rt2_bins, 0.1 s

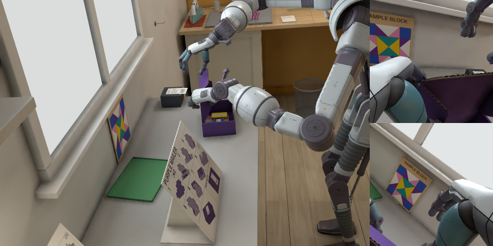R 742 16 1123, 30 9 -95, 91 27 32, 59, tips 21 18 153, 30 98 155, 6 98 154. L 695 111 991, 8 -66 -74, -100 -8 -4, 47, tips 21 -18 153, 30 -86 155, 5 -85 155. Base. Camera 397 1989 1941, 18 -86 -48, -98 -15 -11

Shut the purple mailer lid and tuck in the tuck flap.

0 128 128 128 128 128 128 126 128 128 128 128 128 128 128 128 128 126 136 128 134 128 129 164 128 127 128 128 128 128 128 128 128 128 128 128
